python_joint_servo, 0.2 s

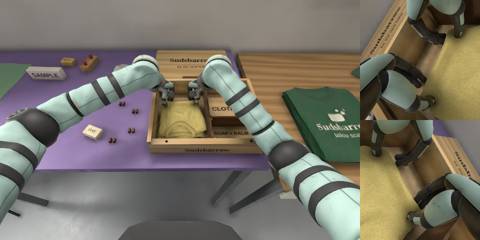R joints 55 17 -25 81 63 -100 46, 591 -53 38, -13 0 -99, 89 43 -12, 14, tips 13 27 104, 18 53 105, 4 54 105. L joints 69 33 -55 81 75 -80 58, 590 46 37, -13 0 -99, -90 41 12, 25, tips 13 -20 104, 18 -58 106, 3 -58 105. Torso joints 222. Base. Head 0 45. Camera 153 0 515, 59 0 -81, 0 -100 0
right.servo_j([0.968, 0.293, -0.442, 1.411, 1.099, -1.743, 0.797])
right.gripper.move(0.014)
right.move_thumb(0.013, 0.027, 0.104)
right.move_index(0.018, 0.053, 0.105)
right.move_middle(0.004, 0.054, 0.105)
left.servo_j([1.213, 0.575, -0.967, 1.421, 1.315, -1.395, 1.006])
left.gripper.move(0.025)
left.move_thumb(0.013, -0.020, 0.104)
left.move_index(0.018, -0.058, 0.106)
left.move_middle(0.003, -0.058, 0.105)
torso.move(0.222)
base.move(0.000, 0.000, 0.000)
head.move(0.000, 0.786)

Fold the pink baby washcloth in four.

right.servo_j([0.982, 0.304, -0.437, 1.466, 1.118, -1.807, 0.844])
right.move_middle(0.004, 0.055, 0.104)
left.servo_j([1.238, 0.599, -0.963, 1.477, 1.326, -1.443, 1.054])
head.move(0.001, 0.785)
